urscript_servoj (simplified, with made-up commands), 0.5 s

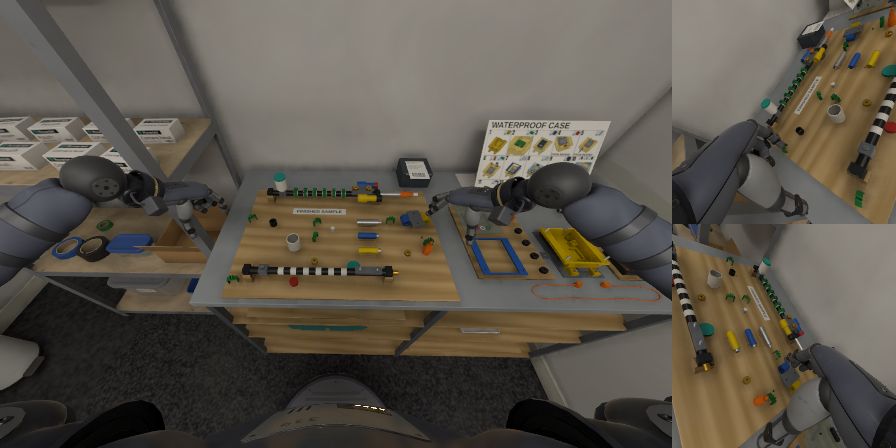R joints 38 71 -35 119 75 -64 6, 481 -283 202, 0 0 -100, 83 56 0, 96, tips 15 -12 123, 21 106 124, 4 106 125, -13 107 122, -28 104 102. L joints 37 73 -32 116 77 -64 4, 494 314 210, 0 0 -100, -86 51 -1, 54, tips 15 2 125, 15 -90 126, 6 -43 75, -10 -40 66, -22 -39 60. Torso joints 784. Base. Head 0 50. Camera 127 0 631, 64 0 -77, 0 -100 0
right: servoj([0.6548, 1.2385, -0.6040, 2.0856, 1.3111, -1.1216, 0.1042])
right: rq_move(0)
right: set_thumb([0.015, -0.012, 0.123])
right: set_index([0.021, 0.106, 0.124])
right: set_middle([0.004, 0.106, 0.125])
right: set_ring([-0.013, 0.107, 0.122])
right: set_little([-0.028, 0.104, 0.102])
left: servoj([0.6375, 1.2656, -0.5539, 2.0165, 1.3519, -1.1185, 0.0687])
left: rq_move(112)
left: set_thumb([0.015, 0.002, 0.125])
left: set_index([0.015, -0.090, 0.126])
left: set_middle([0.006, -0.043, 0.075])
left: set_ring([-0.010, -0.040, 0.066])
left: set_little([-0.022, -0.039, 0.060])
set_torso([0.784])
set_base([0.000, 0.000, 0.0000])
set_head([-0.0030, 0.8730])

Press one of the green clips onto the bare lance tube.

left: servoj([0.7137, 1.0556, -0.6485, 2.0313, 1.1031, -1.2298, 0.2790])
left: rq_move(175)
left: set_thumb([0.015, -0.015, 0.125])
left: set_index([0.015, -0.074, 0.126])
left: set_middle([0.006, -0.044, 0.075])
left: set_ring([-0.010, -0.040, 0.067])
left: set_little([-0.021, -0.039, 0.060])
set_base([0.000, 0.000, -0.0001])
set_head([-0.0003, 0.8726])
